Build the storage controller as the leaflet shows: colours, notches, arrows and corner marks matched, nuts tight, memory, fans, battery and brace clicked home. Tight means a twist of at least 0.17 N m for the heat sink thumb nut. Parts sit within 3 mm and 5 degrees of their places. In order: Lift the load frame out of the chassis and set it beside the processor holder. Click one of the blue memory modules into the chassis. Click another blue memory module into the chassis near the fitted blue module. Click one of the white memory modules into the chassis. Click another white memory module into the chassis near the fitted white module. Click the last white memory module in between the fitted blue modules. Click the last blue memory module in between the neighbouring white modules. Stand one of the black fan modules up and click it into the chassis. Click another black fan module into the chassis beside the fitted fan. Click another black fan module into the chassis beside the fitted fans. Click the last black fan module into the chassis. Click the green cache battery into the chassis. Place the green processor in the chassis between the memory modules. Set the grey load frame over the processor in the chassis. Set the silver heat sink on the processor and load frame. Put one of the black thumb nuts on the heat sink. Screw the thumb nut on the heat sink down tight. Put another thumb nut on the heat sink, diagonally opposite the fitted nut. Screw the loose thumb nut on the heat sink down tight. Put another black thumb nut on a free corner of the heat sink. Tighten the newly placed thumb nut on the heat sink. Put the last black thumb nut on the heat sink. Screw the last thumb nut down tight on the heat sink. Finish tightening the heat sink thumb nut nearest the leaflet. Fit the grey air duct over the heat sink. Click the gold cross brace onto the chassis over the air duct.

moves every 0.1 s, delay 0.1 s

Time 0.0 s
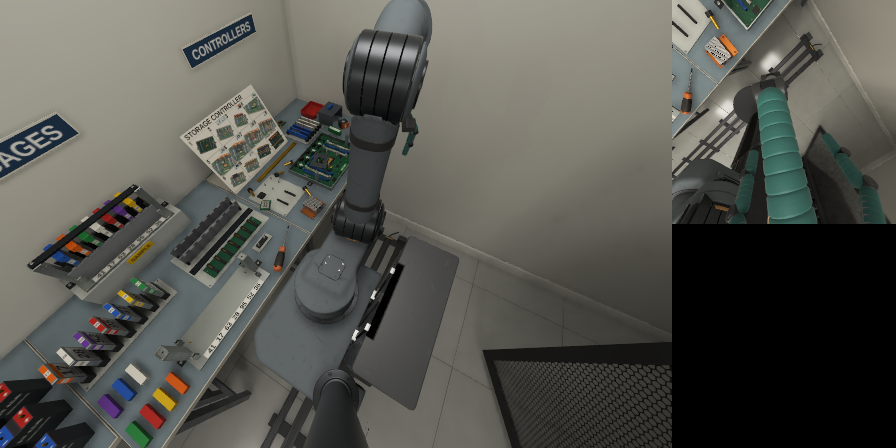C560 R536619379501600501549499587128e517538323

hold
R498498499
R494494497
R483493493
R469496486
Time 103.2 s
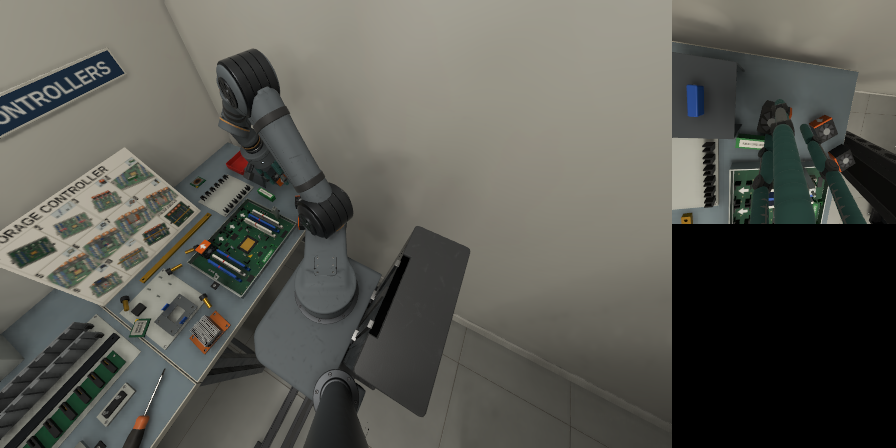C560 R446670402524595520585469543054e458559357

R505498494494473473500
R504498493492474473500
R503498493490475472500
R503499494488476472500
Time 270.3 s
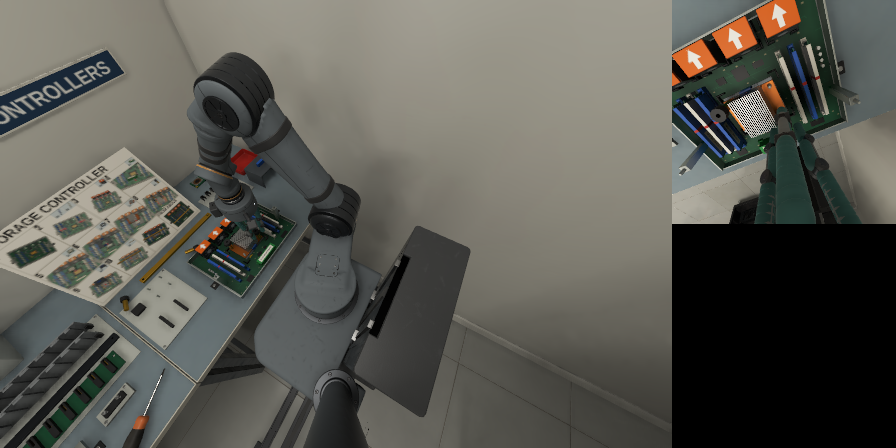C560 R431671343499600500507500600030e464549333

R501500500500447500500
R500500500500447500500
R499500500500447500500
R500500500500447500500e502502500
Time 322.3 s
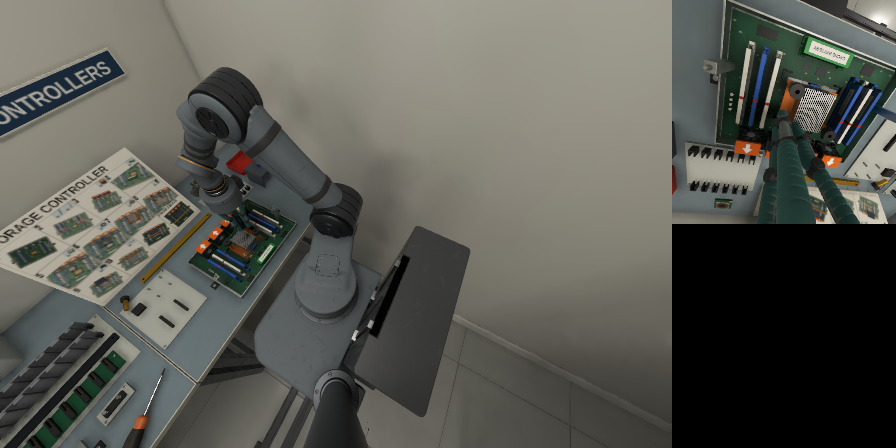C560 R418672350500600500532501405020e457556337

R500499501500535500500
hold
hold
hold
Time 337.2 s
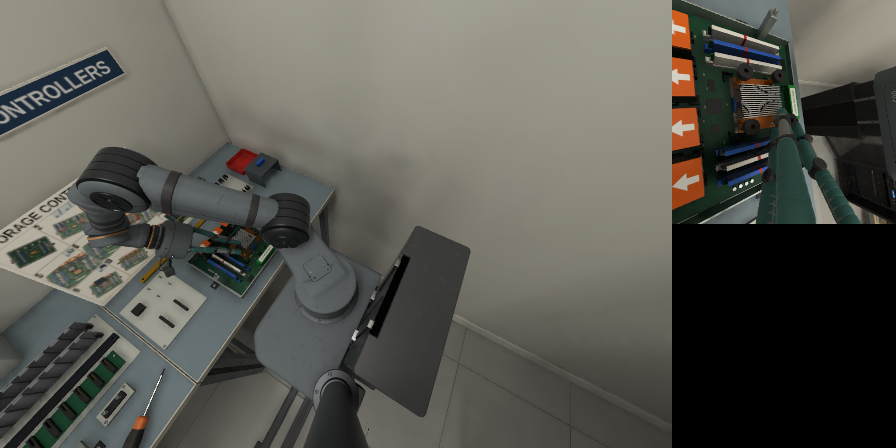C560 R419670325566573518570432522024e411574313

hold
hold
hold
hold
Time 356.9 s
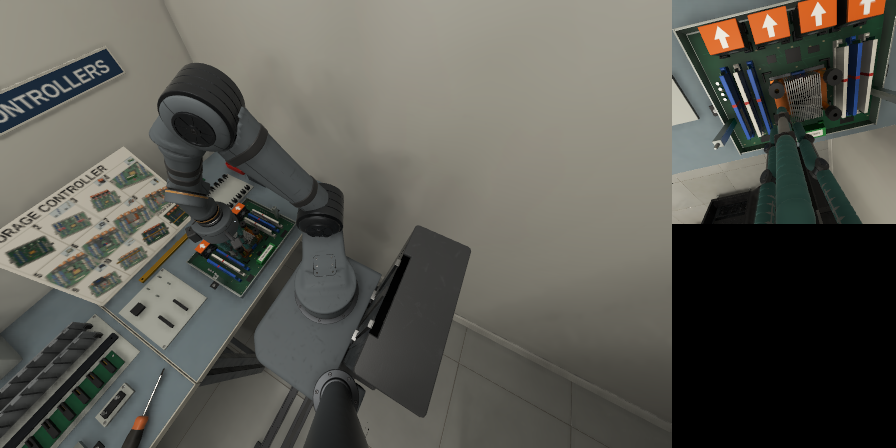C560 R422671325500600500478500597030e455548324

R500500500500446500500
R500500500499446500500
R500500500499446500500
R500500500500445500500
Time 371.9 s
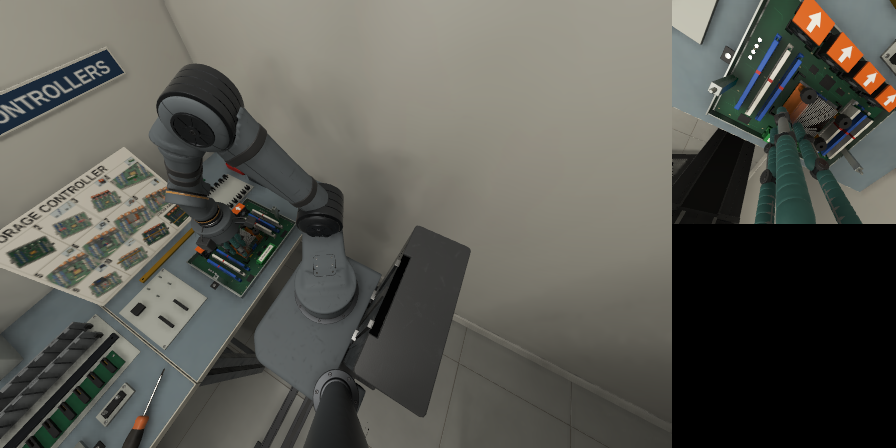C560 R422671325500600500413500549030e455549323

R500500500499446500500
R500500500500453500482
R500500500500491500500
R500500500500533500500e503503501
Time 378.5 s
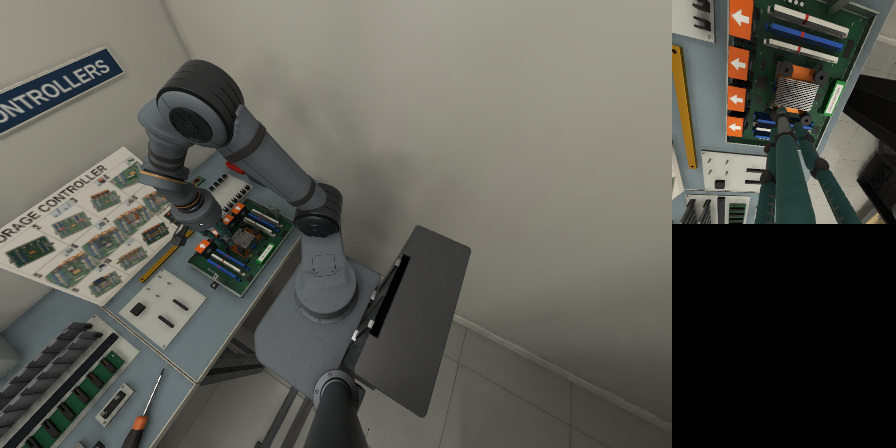C560 R411663331500600500583500556030e454549326

R494501504500465501500
R496505502500476501500
R498508501500488500500e497506502
R499506500500495500500
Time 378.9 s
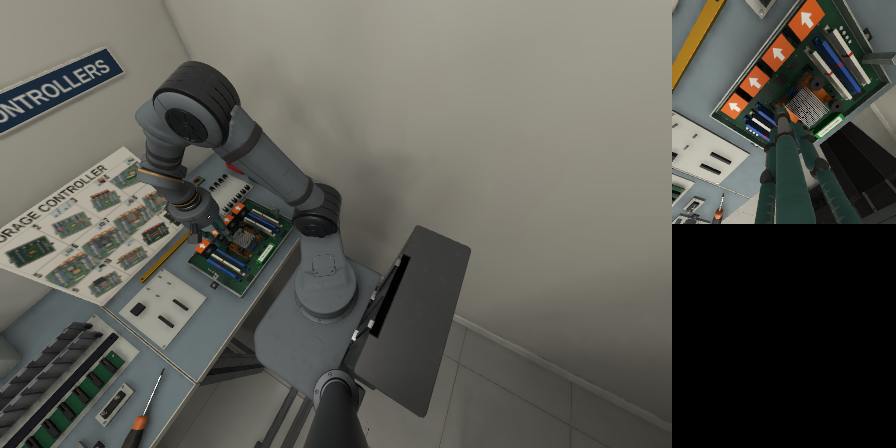C560 R409665332499600500551500586030e452551327

hold
hold
R500500500
hold
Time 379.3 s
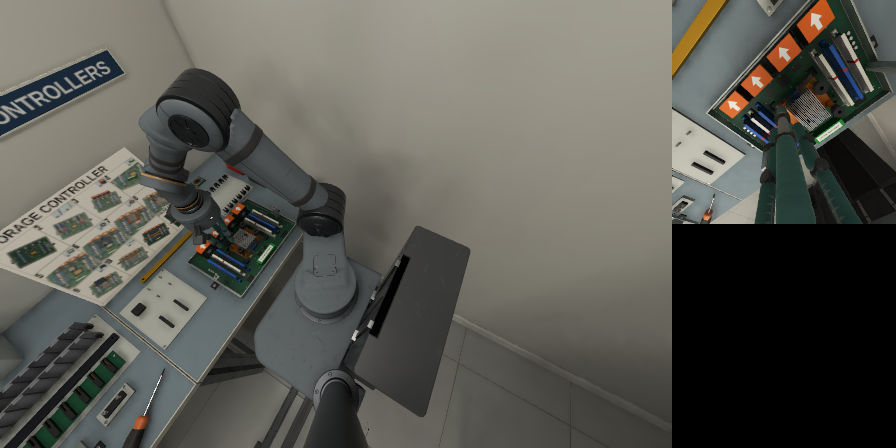C560 R409666332499600500549500587030e452552327

hold
hold
R500505501
R500510501
R500512500
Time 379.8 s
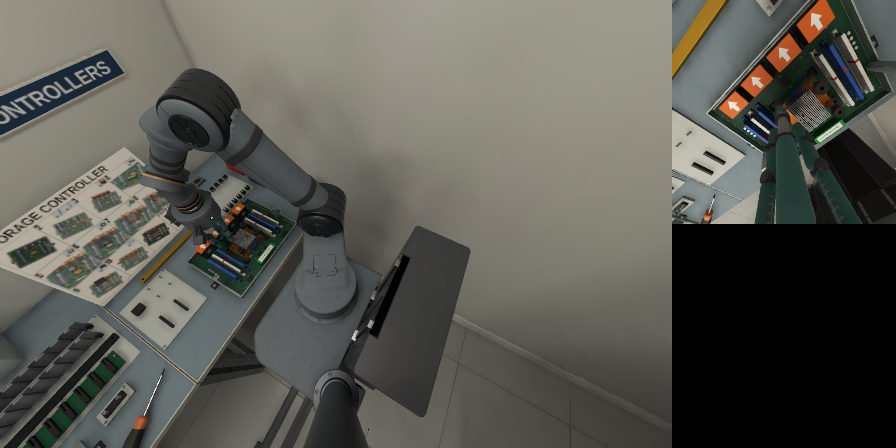C560 R409668333499600500549500587030e450553327

R500511500500503500482
R500507500501519500500
R500502500501537500500
R500499500500545500500
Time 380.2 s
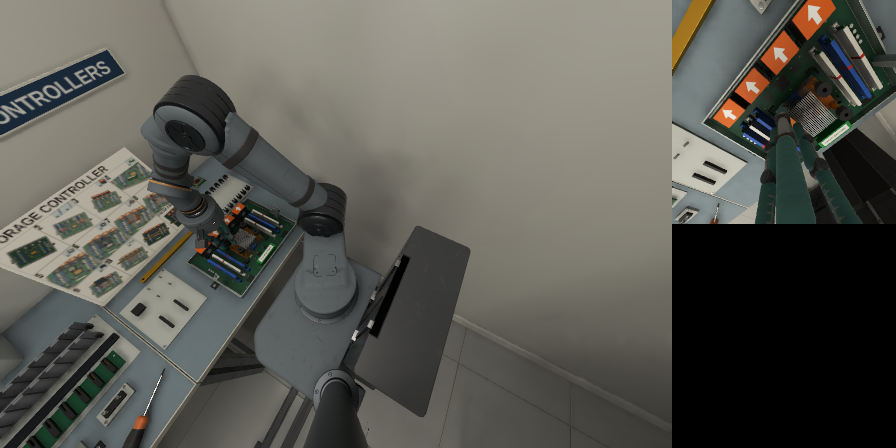C560 R409672332499600501566500575023e449554327

R500499501500546500500
R501499501500547500500
R501499501500548500500
R501499501500548500500e503502501
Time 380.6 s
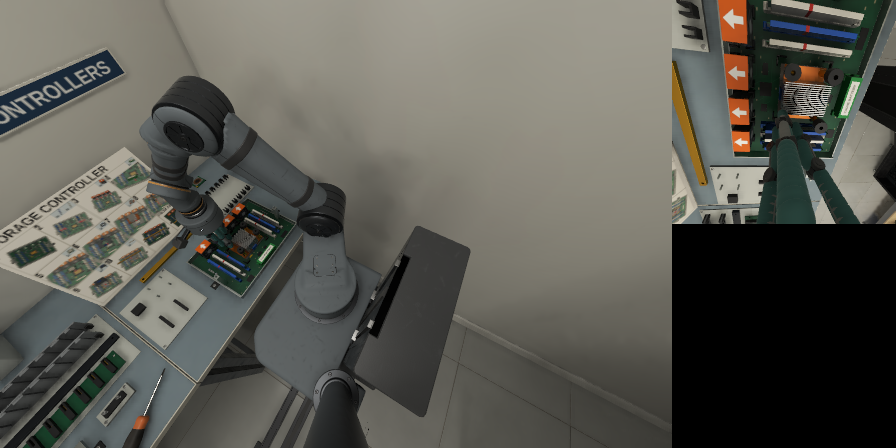C560 R409672332499600500597500525020e448554327

R501499500500548500500
R500499500501549500500
R500499500501549500500
R499499501500549500500
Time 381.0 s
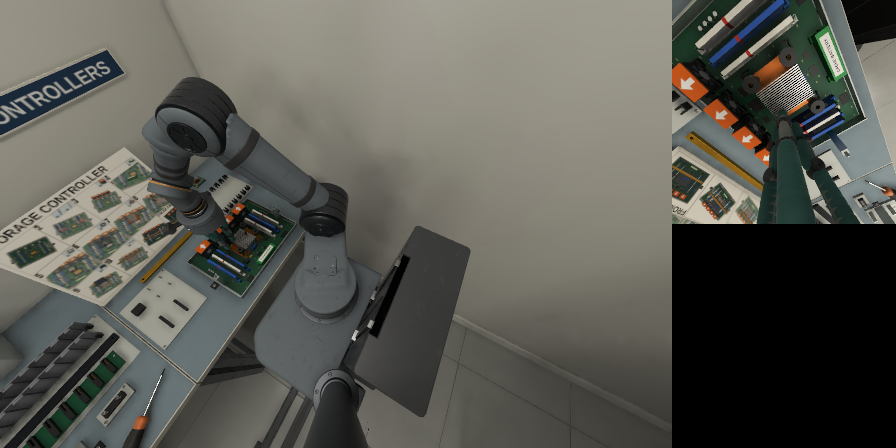C560 R409672332499600500586501448020e449555327

R500499502500545500500
R501499501500530500500
hold
hold
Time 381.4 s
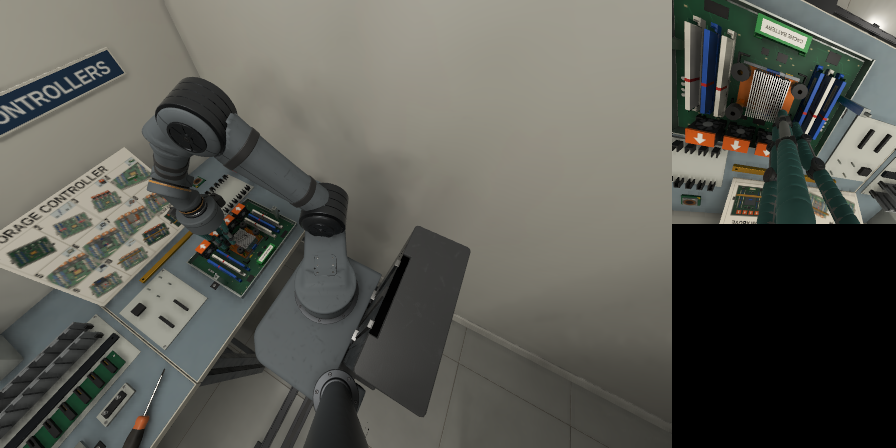C560 R409672332499600500549500413020e449555327

hold
hold
R500499500500515500500
R500499500500527500500
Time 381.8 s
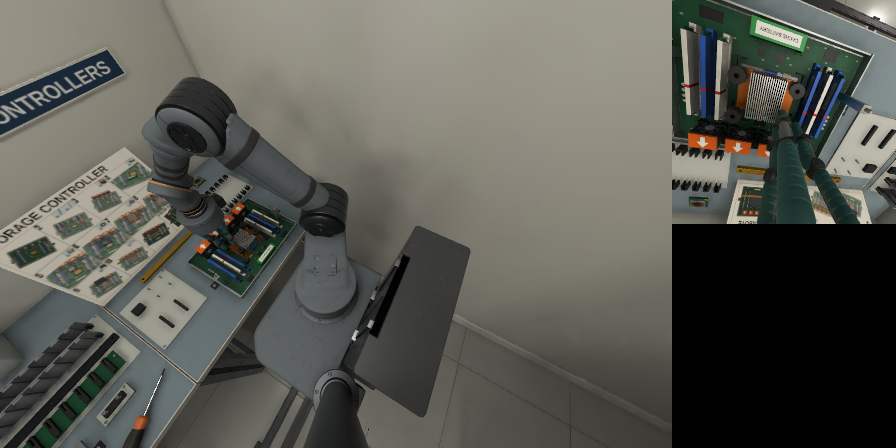C560 R409672332500600500548500412020e449555327

R499499501500521500500
hold
R500499501501503500500
hold
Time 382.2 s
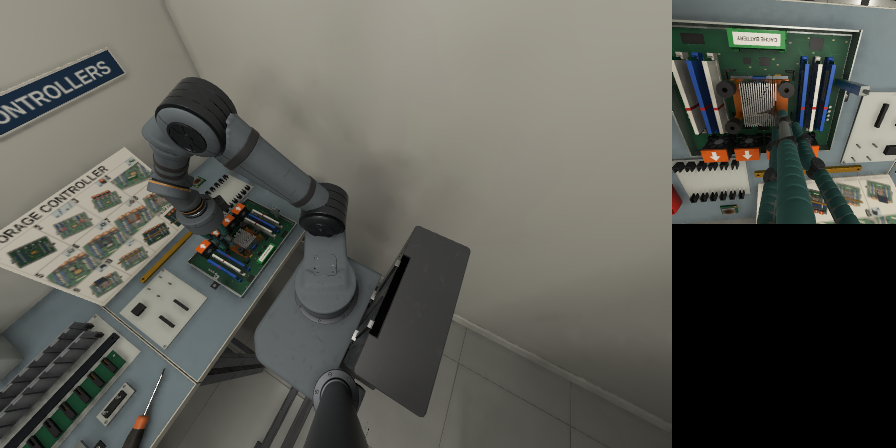C560 R409672332500600500525500403020e449555327

hold
R500499501500478500510e502501500
R500499501500456500509
R500499501500448500500
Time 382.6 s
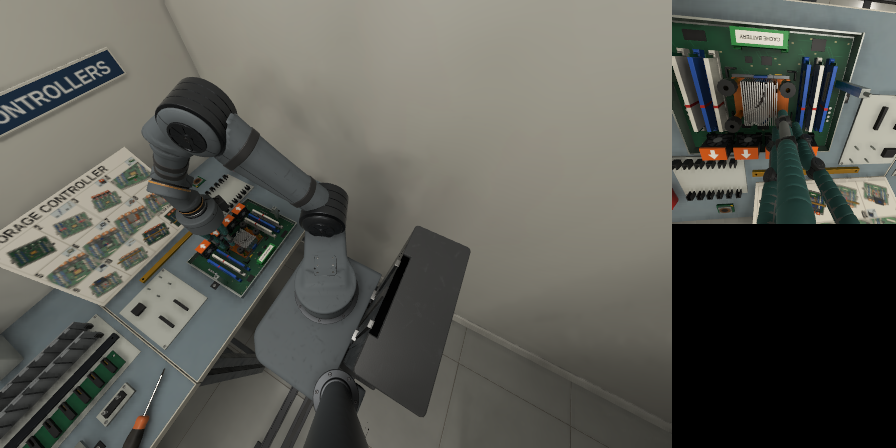C560 R409671332500600500537500407021e449555327

R500500500500447500500
R500501500500447500500
R500500500500447500500
R500500500500447500500
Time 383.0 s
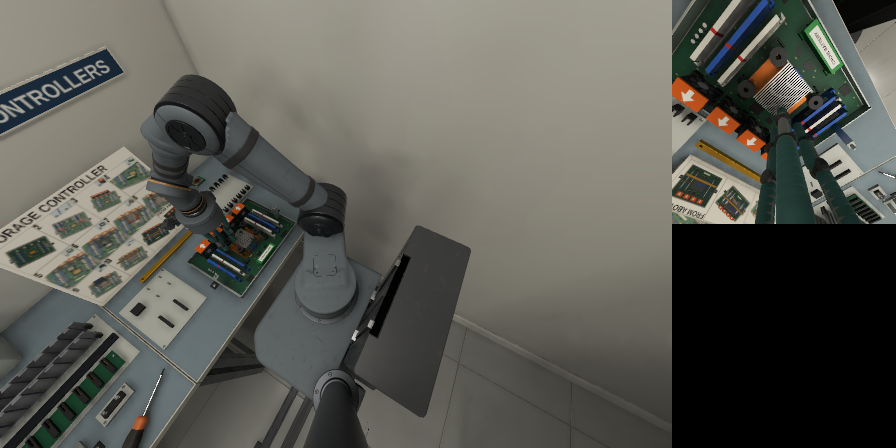C560 R409671333499600500592501462029e449554327

R500500500500447500500
R500500499500447500500
R500500499500455500483
R500500500500492500500
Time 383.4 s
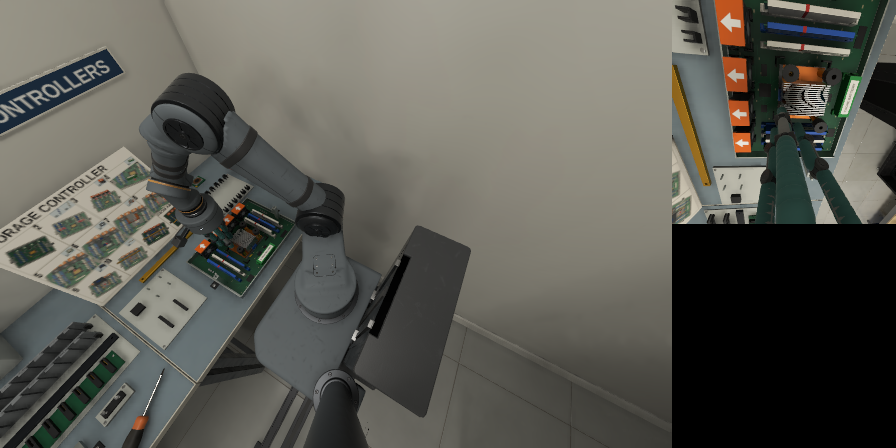C560 R409671332499600500592501540029e449553327

R500500501500532500500e502503501
R500500500500550500500
R500500500500553500500
R499500500500554500500
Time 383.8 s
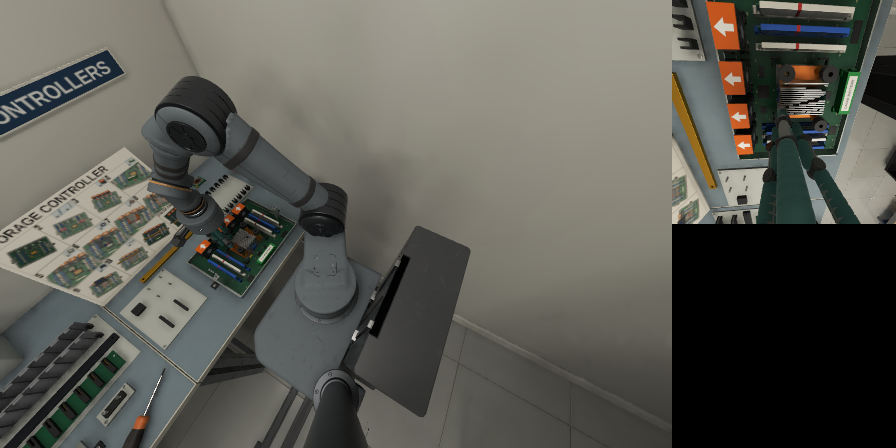C560 R409672332499600500600501506021e449555327

R500500502500555500500
R501500500500555500500
R500500500500556500500
R499500501500556500500e503504501
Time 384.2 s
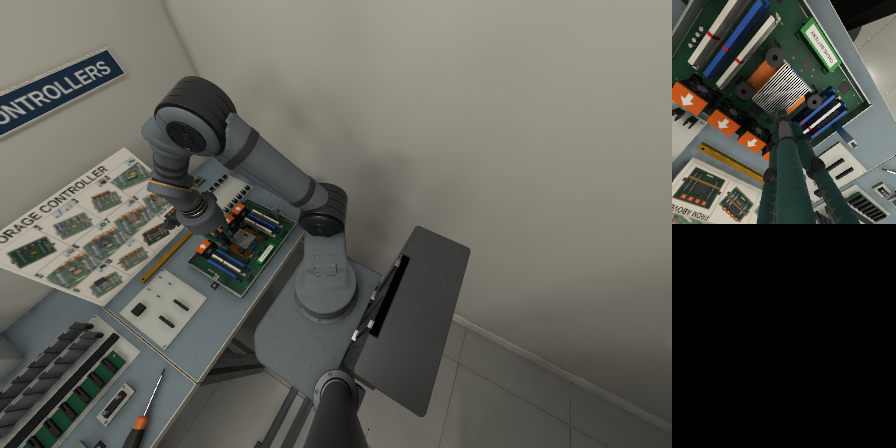C560 R409672332499600500574501433020e449554327

R500500502500553500500
R501500501500534500500
R500500500501514500500
hold
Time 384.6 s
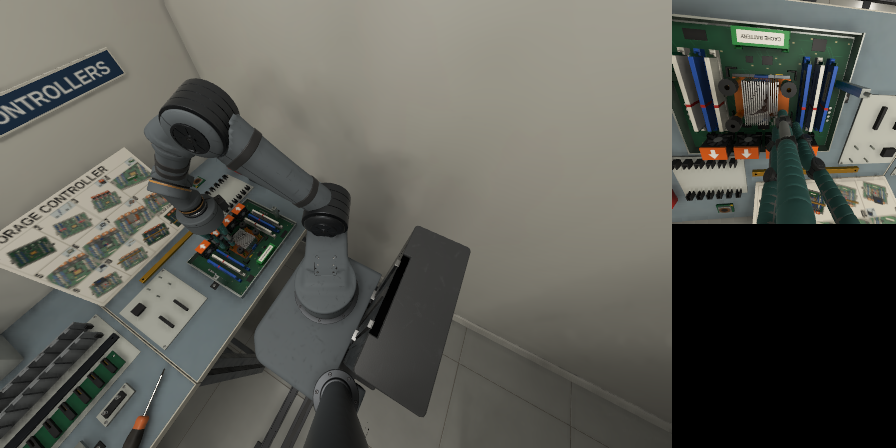C560 R409672332499600500525500403020e450555327

R500500501500501500500
hold
hold
R500500501500514500500
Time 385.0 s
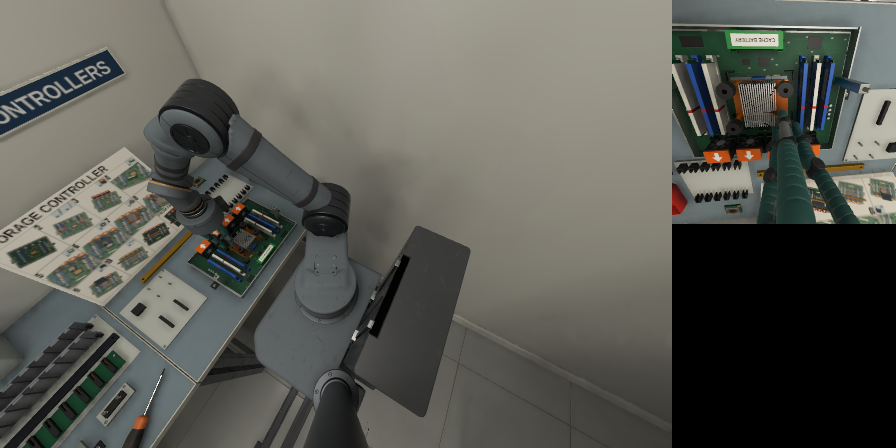C560 R409672332499600500523501403020e450555327

R500500501500526500500
R499500501500521500500
hold
hold
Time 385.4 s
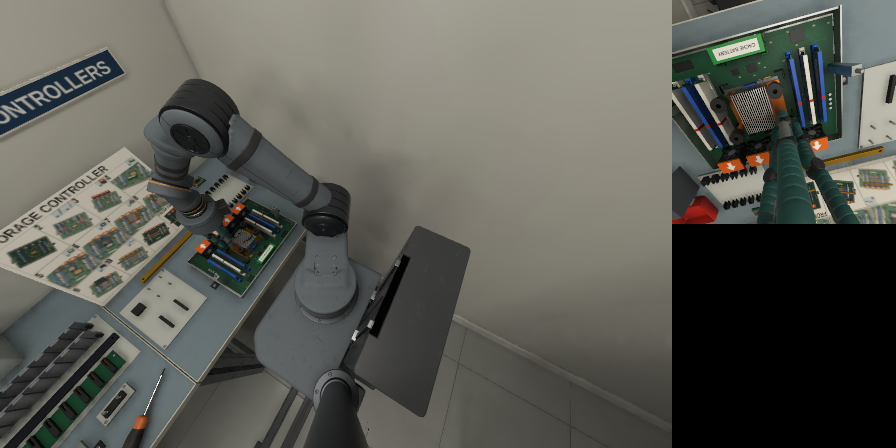C560 R409672332499600500498500400020e450555327

hold
R501500501500500500510
hold
hold
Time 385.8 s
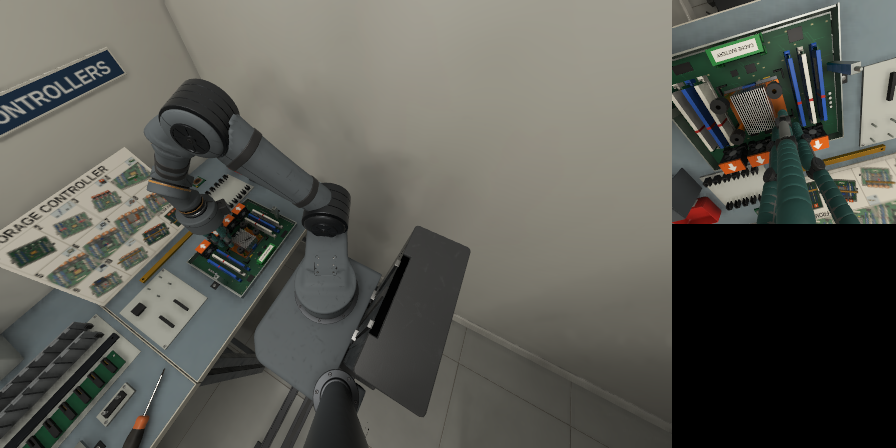C560 R409672332499600500497500400025e450555328

hold
hold
hold
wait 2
R500493500
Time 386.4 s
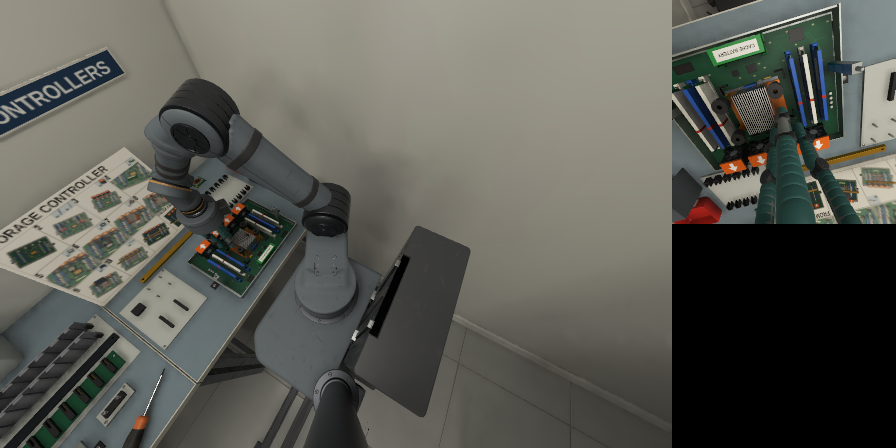C560 R409672332499600500497500400030e450555327

R500485501500500500504
R501474505500499500500
R502467512500496500500
R504473530500489500500
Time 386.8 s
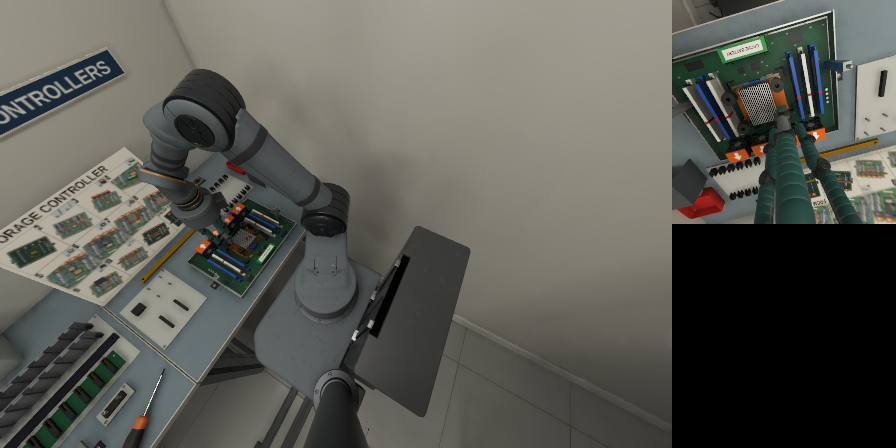C560 R409661335499600500500500400034e456550328

R507484547500484499500
R509494557500481499500
R509499560500480500500
R509500560500479500500
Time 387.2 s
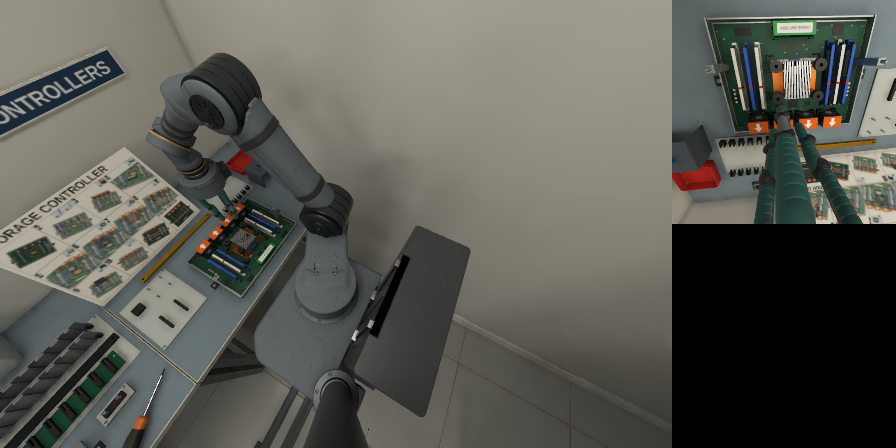C560 R413657358500600500527500404034e459551338

R510500560501479500500
R509500561501479500500
R509500560501479500500
R509500560501479500500
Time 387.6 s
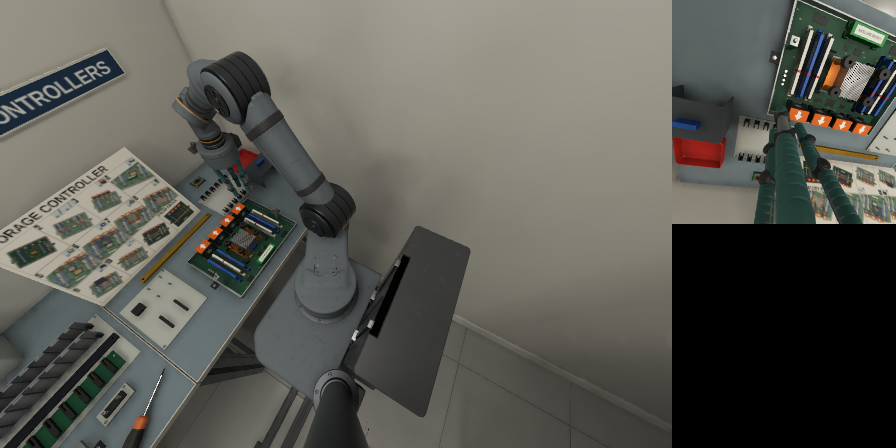C560 R417657385500600500555500417034e458557352

R509500560501478501500e500522533
R509500560501479501500e499525534
R510500559501480500500e496527533
R507503552501481500500
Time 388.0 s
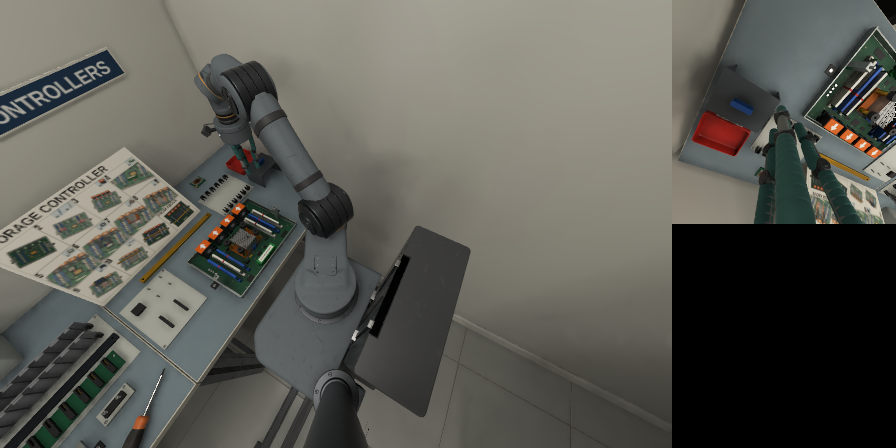C560 R421657408500600500576500435034e458565363

R505506542501485500500
R502510524501492500500
R500513508
R499508500
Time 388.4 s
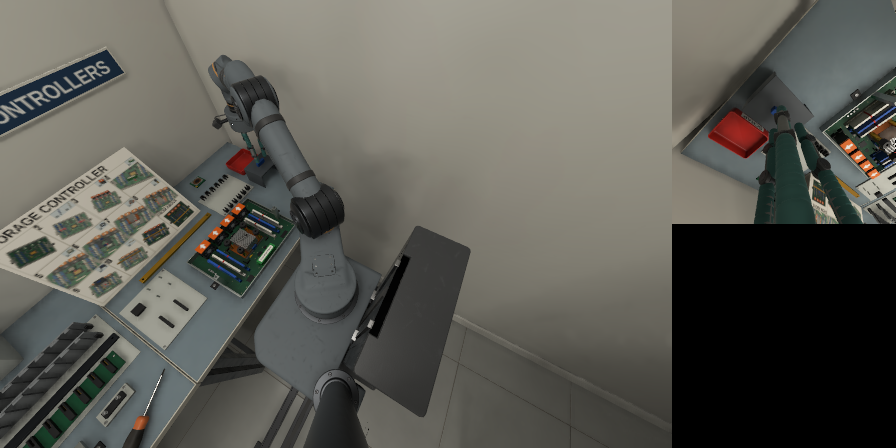C560 R424660423501600499587499450034e455576374

hold
R499500500501500501500
hold
hold
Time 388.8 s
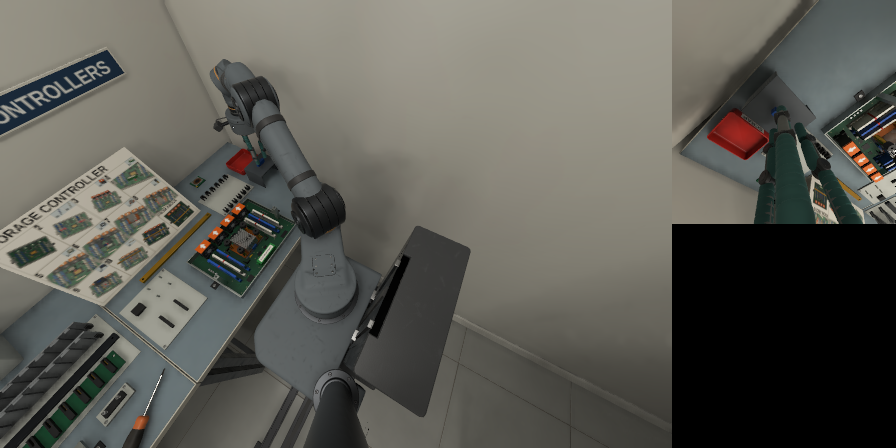C560 R424662423500600501587500450034e456576375

hold
R500500500
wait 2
R500503500
R501507501
R501511501500500499500
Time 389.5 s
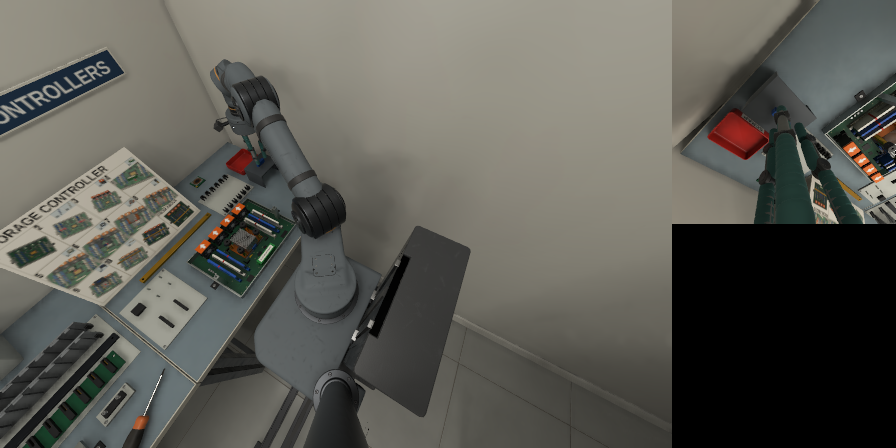C560 R424662423500600501587500450034e456577375

R501514502499500499500
R500512501
R501509501
hold
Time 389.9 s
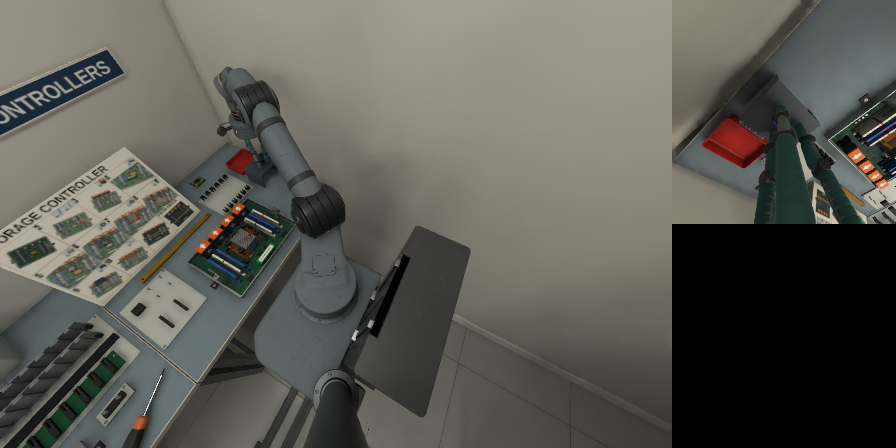C560 R424668423501600499587499450034e455580376

hold
R499500500
hold
R500500500500500500477
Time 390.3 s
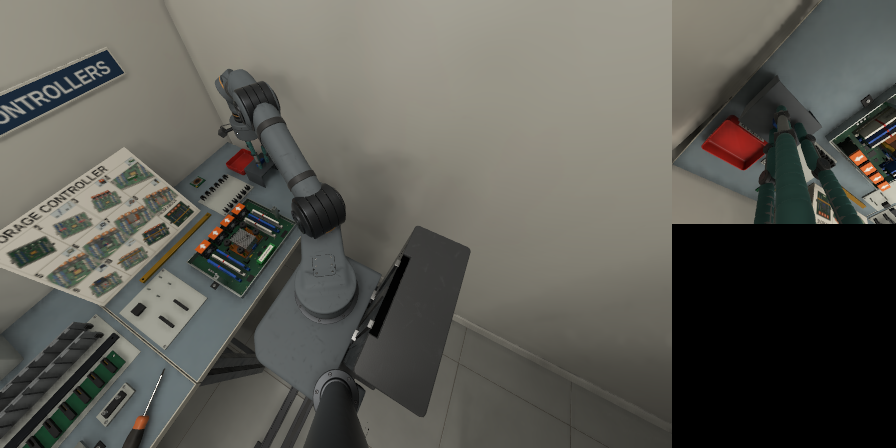C560 R424668424501600500587499450034e455580376

hold
hold
hold
hold
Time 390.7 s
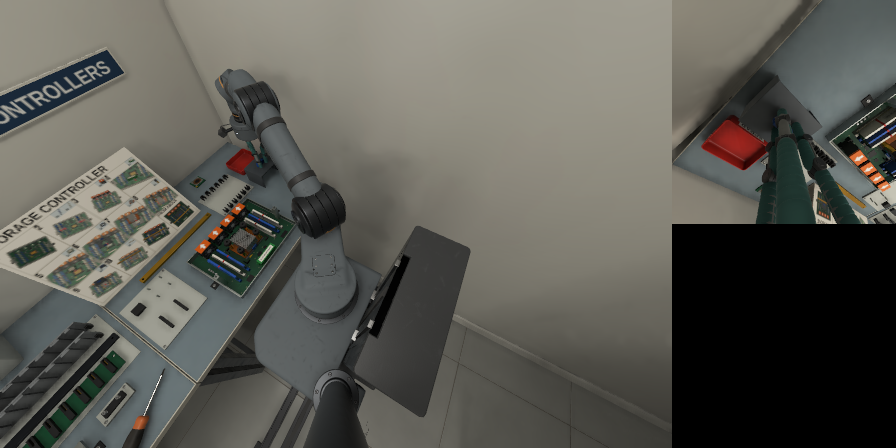C560 R424668424501600500587499450021e455580376

hold
hold
hold
hold
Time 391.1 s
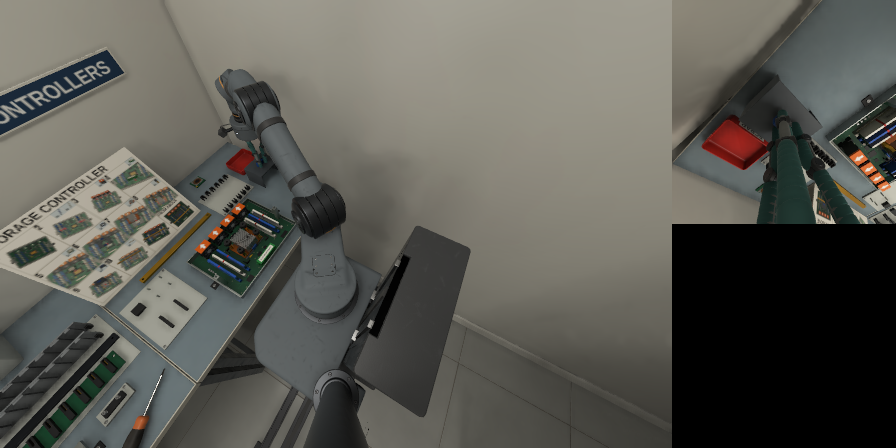C560 R424668424501600500587499450020e455580376

hold
R500494500
R500485499
R499472497
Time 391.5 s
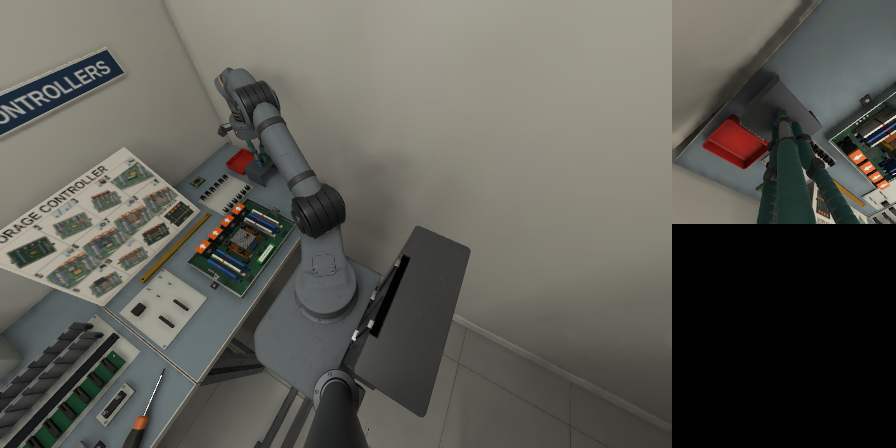C560 R424666424501600500587499450020e455580376

R500463493
R500461484
R499464473
R499474458500499499500e511468471
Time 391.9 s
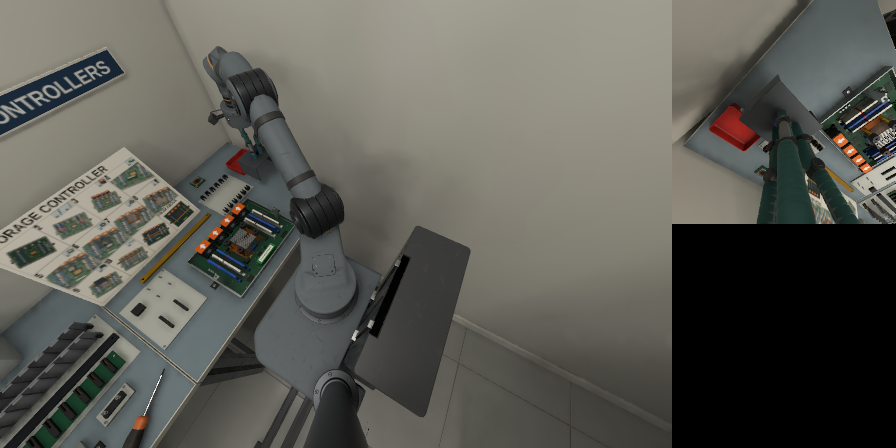C560 R424651418500600500587500450020e456571372

R500484446
R500493440
R499498438
R499500438
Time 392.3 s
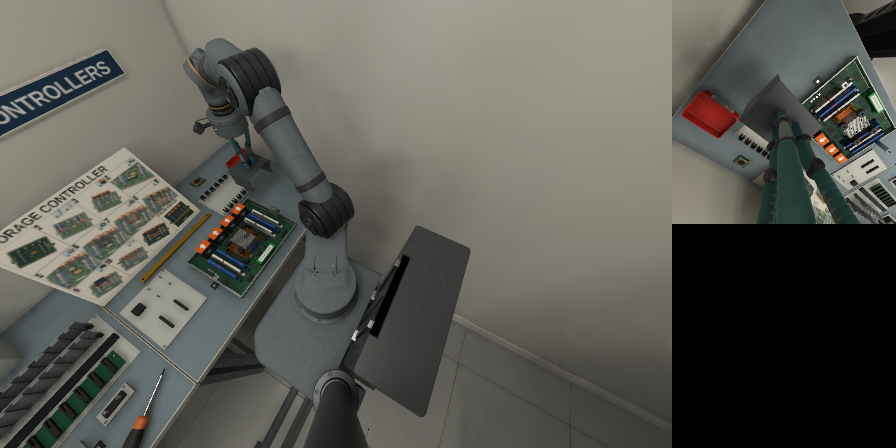C560 R423645392501600501587500451020e463554353

R499500439
R499500439
R499500438499499500500
R499500439
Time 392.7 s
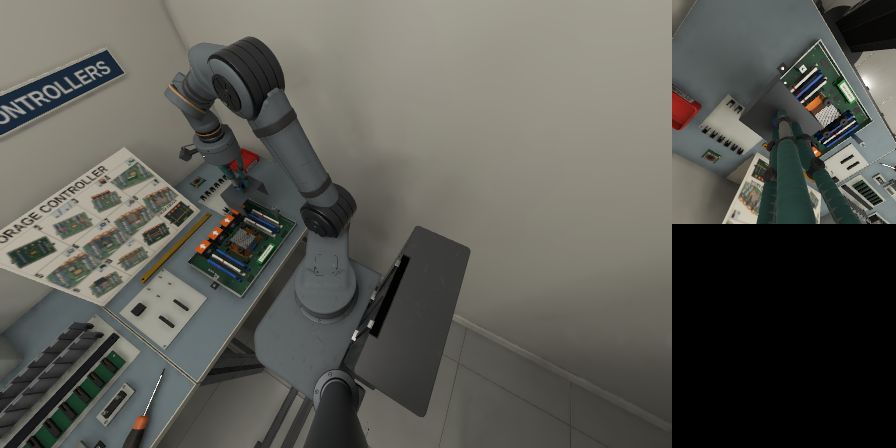C560 R423645365500600501587500451020e469546338

R499500441
R499500445
R499501453
R499506470e500502492
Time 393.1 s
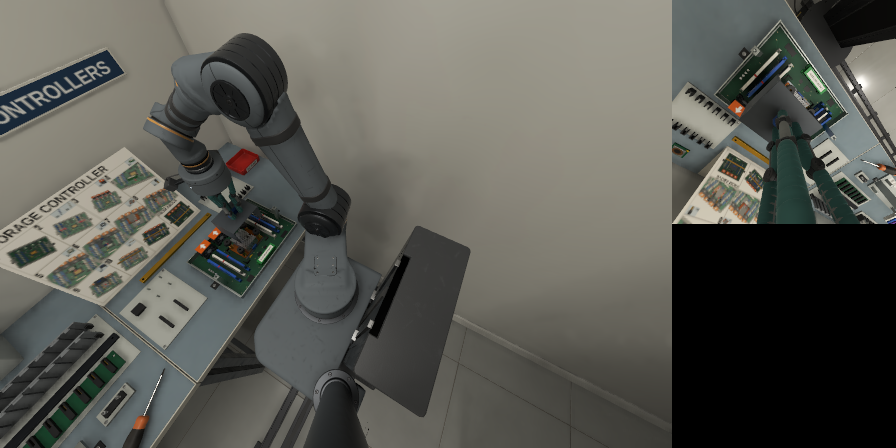C560 R422645341500600501587500452020e471542328

R499510487
R500507497
hold
hold
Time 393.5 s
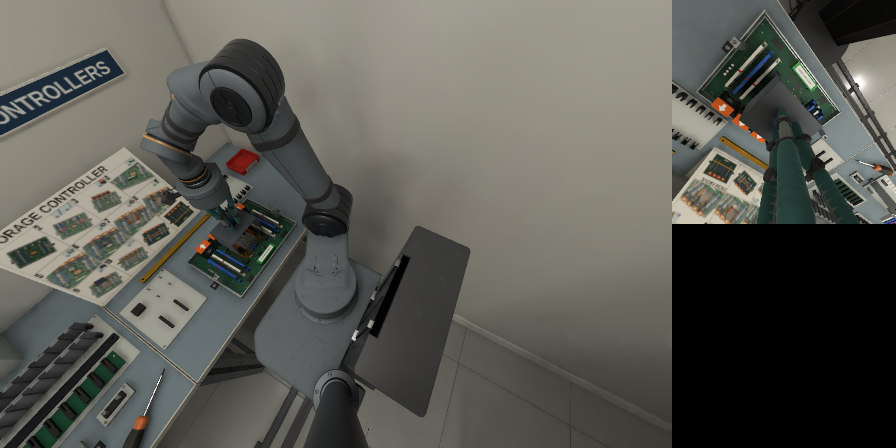C560 R422648337500600500587500452020e471543327

hold
R500500501
hold
hold
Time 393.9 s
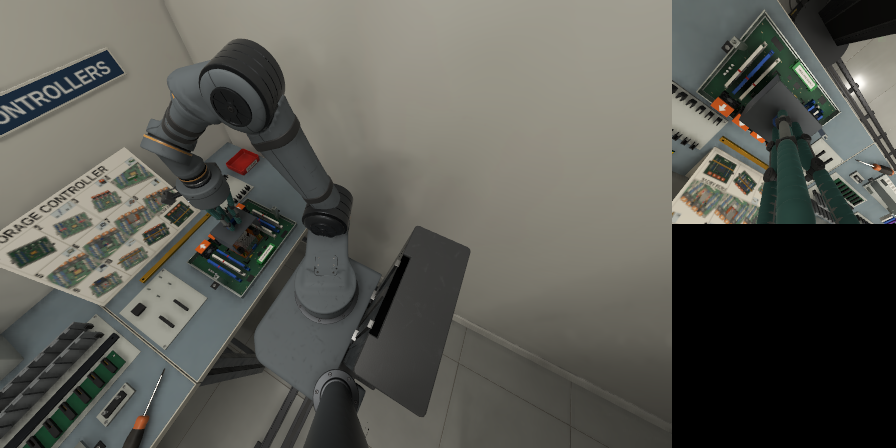C560 R422648337500600500587500452019e471543327

hold
R500505500
R499511500
R499514500
R499516500
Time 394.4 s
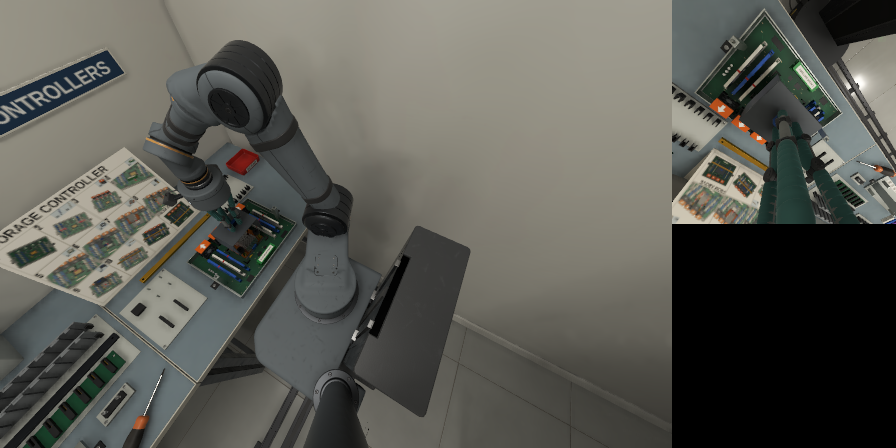C560 R422652337500600500587500451019e468545328

R499517500
R499517500
R499516500
R499516500
